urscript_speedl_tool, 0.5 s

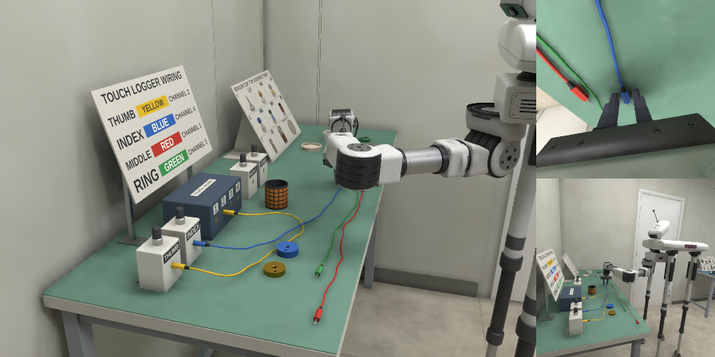R 232 549 1431, 12 94 31, -94 0 35, 25. Base. Camera 563, 0 35 94, 100 1 0

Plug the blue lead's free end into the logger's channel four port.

speedl(in_tool([0.000, 0.000, 0.000, 0.00, 0.00, 0.00]), a=5)
rq_move(255)
set_base([0.000, 0.000, 0.000])
